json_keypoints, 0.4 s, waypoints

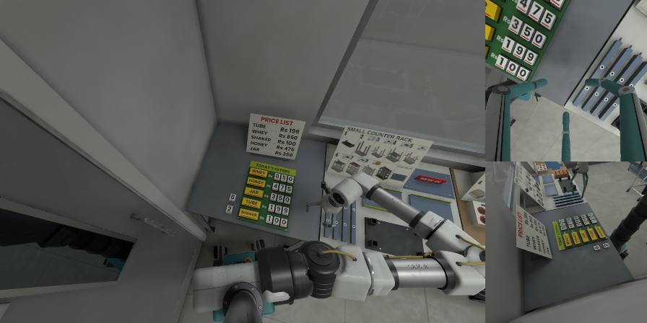R 239 -401 144, 0 1 -100, -34 -94 0, 90, tips 0 -51 199, 44 26 200, -45 26 200. Base. Camera 39 -19 1154, 45 -5 -89, -12 -99 -1
{"arm": {"points": [239.4, -402.0, 264.4, 257.6, -349.6, 144.6, 220.4, -453.1, 144.2], "thumb": [0.0, -51.2, 199.5], "index": [44.4, 26.0, 199.5], "middle": [-44.6, 25.7, 199.5]}, "base": [0.0, 0.0, 0.000]}

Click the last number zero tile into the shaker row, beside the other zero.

{"arm": {"points": [241.7, -413.3, 267.0, 259.8, -361.6, 146.8, 222.5, -465.4, 147.1], "thumb": [0.0, -51.4, 199.5], "index": [45.4, 26.5, 200.0], "middle": [-44.8, 25.7, 199.6]}, "base": [0.0, 0.1, 0.000]}
